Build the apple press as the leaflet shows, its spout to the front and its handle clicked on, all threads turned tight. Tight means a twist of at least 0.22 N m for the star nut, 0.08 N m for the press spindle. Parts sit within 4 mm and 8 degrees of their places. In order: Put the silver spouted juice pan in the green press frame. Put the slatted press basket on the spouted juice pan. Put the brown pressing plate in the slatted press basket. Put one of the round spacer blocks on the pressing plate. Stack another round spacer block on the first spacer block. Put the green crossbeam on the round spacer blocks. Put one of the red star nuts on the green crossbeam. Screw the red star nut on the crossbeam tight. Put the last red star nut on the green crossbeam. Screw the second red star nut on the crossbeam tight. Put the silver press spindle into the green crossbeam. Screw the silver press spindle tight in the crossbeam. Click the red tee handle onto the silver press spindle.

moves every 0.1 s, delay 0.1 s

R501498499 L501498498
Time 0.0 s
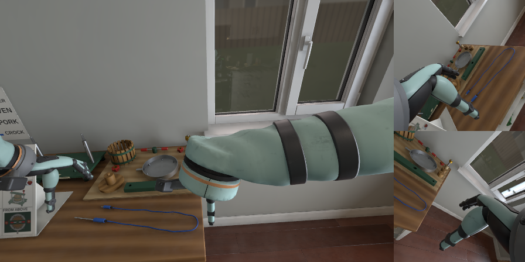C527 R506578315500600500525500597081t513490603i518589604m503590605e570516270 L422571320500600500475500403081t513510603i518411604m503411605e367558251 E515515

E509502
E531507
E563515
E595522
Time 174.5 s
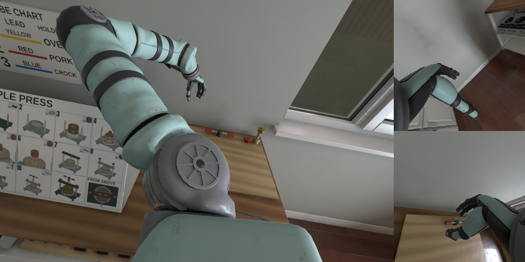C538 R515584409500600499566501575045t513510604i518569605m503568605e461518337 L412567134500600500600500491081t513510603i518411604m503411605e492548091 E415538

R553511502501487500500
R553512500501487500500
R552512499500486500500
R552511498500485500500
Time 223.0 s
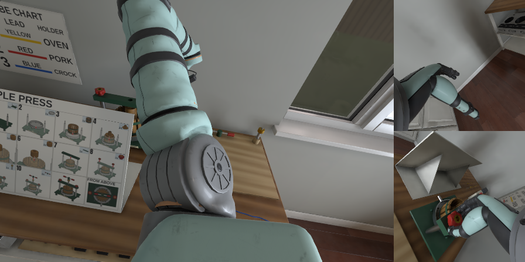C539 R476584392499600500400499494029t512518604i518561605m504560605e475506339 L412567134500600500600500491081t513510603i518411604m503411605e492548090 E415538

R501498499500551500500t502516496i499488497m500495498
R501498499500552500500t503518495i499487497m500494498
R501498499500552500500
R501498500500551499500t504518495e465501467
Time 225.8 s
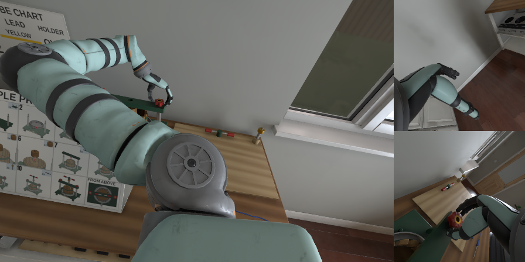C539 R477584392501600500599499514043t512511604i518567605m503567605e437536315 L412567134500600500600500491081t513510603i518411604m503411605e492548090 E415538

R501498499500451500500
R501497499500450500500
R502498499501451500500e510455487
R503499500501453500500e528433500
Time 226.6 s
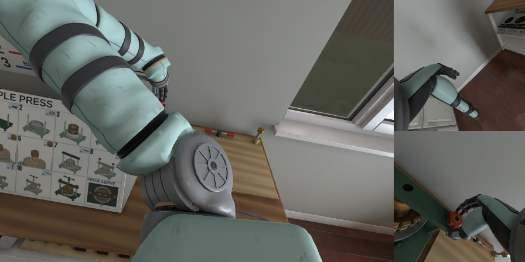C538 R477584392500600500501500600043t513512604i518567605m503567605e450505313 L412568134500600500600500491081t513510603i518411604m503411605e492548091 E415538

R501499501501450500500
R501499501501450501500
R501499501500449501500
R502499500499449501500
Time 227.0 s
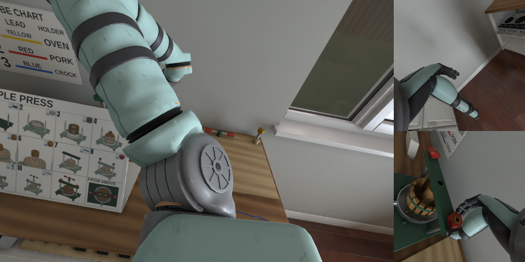C538 R476584393500600501431499572043t513512604i518567605m503567605e463501326 L412568134500600500600500491081t513510603i518411604m503411605e492548091 E415538

R502499500499450501500
R501499499499449500500
R501499499499449500500
R501499499499450500500t500501500i500499500
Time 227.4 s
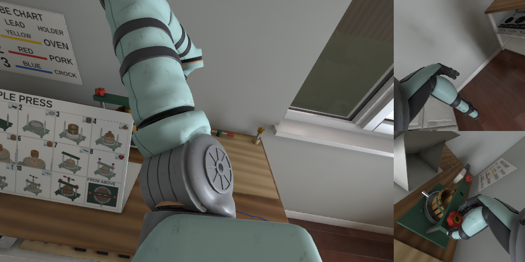C538 R476584392499600500400499503043t513512604i518567605m503567605e475504338 L412568134500600500600500491081t513510603i518411604m503411605e492548091 E415538

R502499500499463500500t500505500i500495500m500495500e519510516
R502499500500482501500
R501499499500494501500t500505500i500495500m500495500
Rt500504500i500494500m500495500
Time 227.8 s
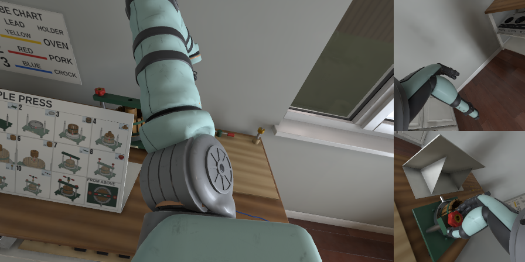C539 R477584392499600500405499467035t513515604i518563606m503563605e481507342 L412567134500600500600500491081t513510603i518411604m503411605e492548090 E415538

R501498499t500504500i500494500m500495500
Rt500499500i500499500m500495500
R501498500500513500500t501508499i499493498m500497499
R501499500500533500500t502525493i499483495m500493497
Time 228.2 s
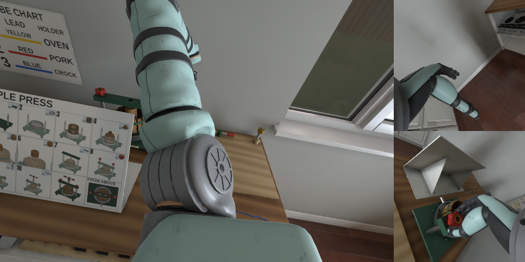C538 R476584392499600499405499470032t513516604i518561606m503560606e481507342 L412568134500600500600500491081t513510603i518411604m503411605e492548090 E415538

R502499499500546500500t504539484i499474490m500488495
R502498499500549500500t505541481i499472489m501487495
R501498500500549500500t506541481i497471488m501485495
R501498500500549500500t507540480i497470487m501484494
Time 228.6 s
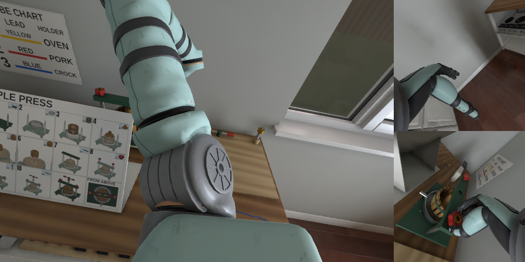C538 R476585392498600500411498546027t512519604i517560605m503559605e470502332 L412568134500600500600500492081t513510603i518411604m503411605e492548091 E415538

R501498501500549499500m501485494
R501498500500549499500e466502468
R501498500500548500500
R502499500500548500500
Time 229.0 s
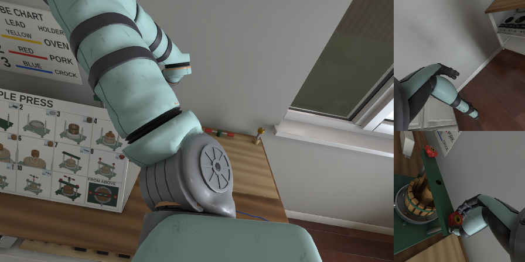C538 R477585392499600501460499591027t512519604i518559605m503558605e459502322 L412568134500600500600500492081t513510603i518411604m503411605e492548091 E415538

R502498500501535500500
R501498500501515499500
hold
R502498501
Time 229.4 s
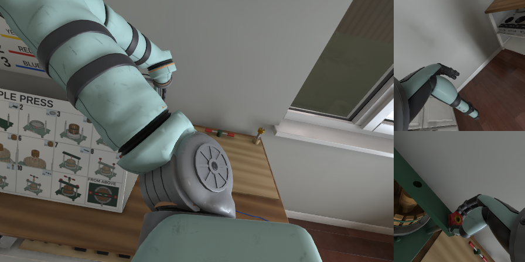C538 R477585392500600501500499600027t512519604i518559605m503558605e450505313 L412568134500600500600500491081t513510603i518411604m503411605e492548091 E415538

hold
R502498500500504500500
R502498500500511500500
R501498500500515500500
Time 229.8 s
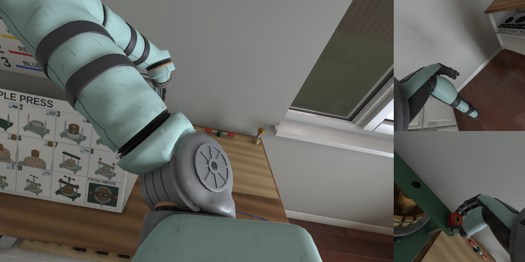C538 R477585392500600501505499600027t512519604i518559605m503558605e450505313 L412568134500600500600500491081t513510603i518411604m503411605e492548091 E415538

R501498500500516500500e494505494
R502498500500517500500
R502498500500517500500
R502498500500517500500
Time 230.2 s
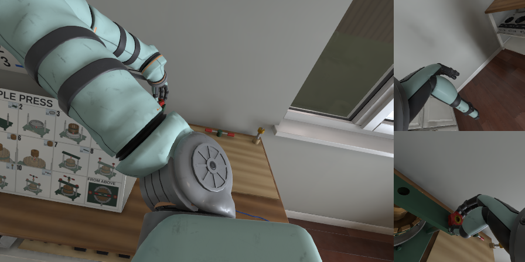C538 R477584392500600501530499595027t512519604i518559605m503558605e446508310 L412567134500600500600500492081t513510603i518411604m503411605e492548091 E415538

R502498500500517500500
R502498500501517500500
R503498500501517500500
R503498499500517500500t510541479i499471488
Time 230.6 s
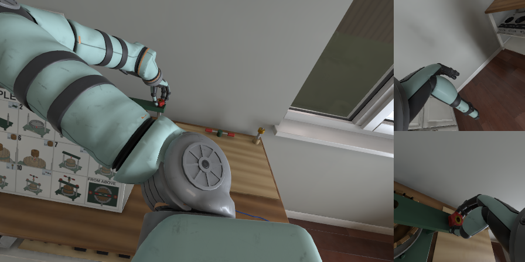C538 R477584392501600501556498583027t509519604i518558605m503558605e438521307 L412567134500600500600500491081t513510603i518411604m503411605e493548090 E415538

R503498499500517500500
R503498499500517500500
R503498499500518500500e496516503
R503498499500513500500
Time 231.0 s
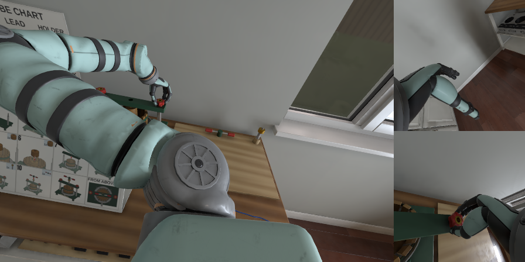C538 R477584393501600501575498566027t507519604i518558605m503558605e436529307 L412567134500600500600500491081t513510603i518411604m503411605e493548090 E415538

R503498498500506500500t514542479i499472488
hold
hold
Rt516542478
hold
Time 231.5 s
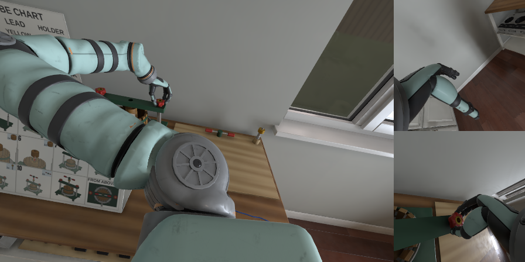C538 R477585393502600502578498563026t506519604i518557605m503558605e435530307 L412568134500600500600500491081t513510603i518411604m503411605e493548090 E415538

hold
R503498498499506501500t517542478
R502498498499510501500
R502498498500507500500
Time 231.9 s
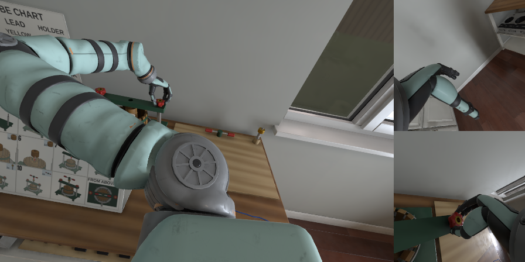C538 R477585392501600501582499557027t509519604i519558605m503558605e435531308 L412568134500600500600500491081t513510603i518411604m503411605e493548090 E415538

hold
hold
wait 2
R501498499500500500500t516542477
hold
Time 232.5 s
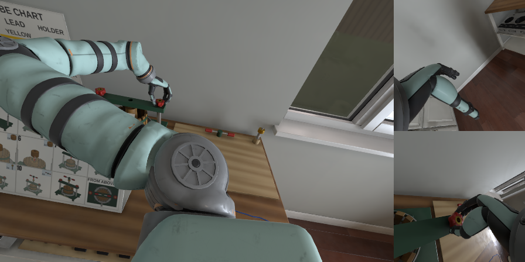C538 R477585393502600502582498557027t509519604i518558605m503559605e435532308 L412568134500600500600500491081t513510603i518411604m503411605e492548090 E415538

hold
hold
R501499500500500500500
hold
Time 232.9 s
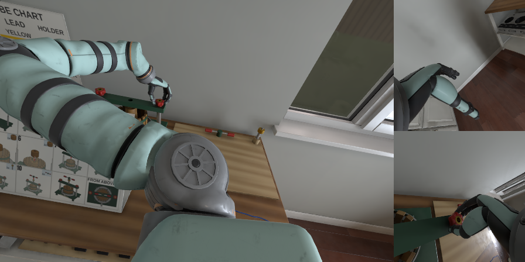C538 R476585393502600501581498558027t512519604i518558605m503559605e435532308 L412568134500600500600500491081t513510603i518411604m503411605e492548091 E415538

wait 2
Rt511531488i498479492m500489496
Rt504510498i499494498m500497499
Rt500499500i500501500m500501500
Rt500499500i500501500m501501500
Rt501498500i500502500m501502500
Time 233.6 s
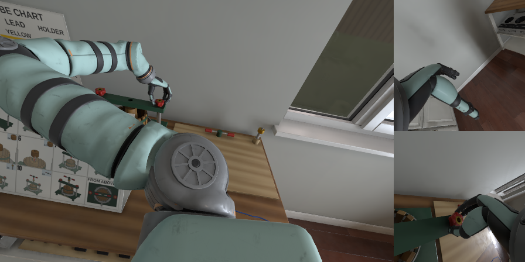C538 R476585393502600502581498558030t511517604i519559605m502560605e435532308 L412568134500600500600500491081t513510603i518411604m503411605e492548091 E415538

Rt501498500i500502500m500502500
Rt501494500i500506500m500506500
Rt501493500i499509500m500508500
Rt501495500i499506500m500505500
Rt501499500i499502500m500501500
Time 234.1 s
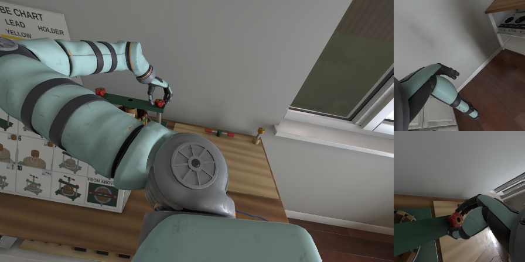C538 R476585393502600502582498557043t512511604i518567606m503567605e434532308 L412568134500600500600500491081t513510603i518411604m503411605e492548091 E415538

hold
hold
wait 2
R502499500500502501500
R502499500499503501500
